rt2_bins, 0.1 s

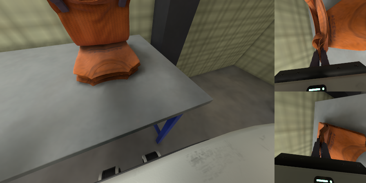R 611 -108 1043, 71 17 -68, -69 -1 -72, 6. L 612 90 1036, 72 -12 -69, -69 -2 -72, 6. Base. Head -17 49. Camera 145 -23 1075, 63 -20 -75, -30 -96 0

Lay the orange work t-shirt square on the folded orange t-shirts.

0 126 128 127 128 128 128 245 125 128 127 129 126 128 245 128 128 128 128 128
